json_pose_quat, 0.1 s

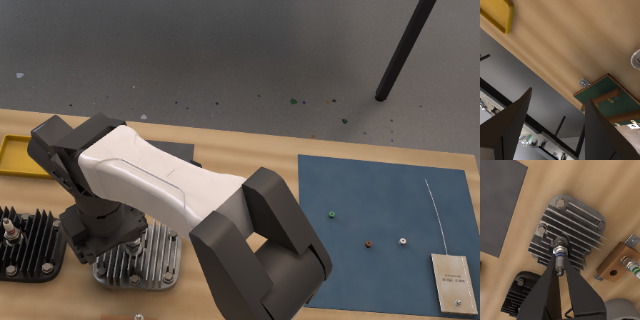R 250 -113 75, 0 0 -100, -74 -68 -1, 11. L 328 316 120, 49 -17 -85, -36 85 -38, 75. Camera -124 -212 832, 57 -5 -82, 9 -99 12
{"right": {"position": [0.250, -0.113, 0.075], "rotation": [0.002, -0.915, 0.403, -0.001], "gripper": 0.011}, "left": {"position": [0.328, 0.316, 0.120], "rotation": [0.228, -0.230, 0.935, -0.148], "gripper": 0.075}}

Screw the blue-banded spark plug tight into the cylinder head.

{"right": {"position": [0.249, -0.114, 0.075], "rotation": [0.002, -0.804, 0.594, -0.002], "gripper": 0.008}, "left": {"position": [0.328, 0.317, 0.120]}}
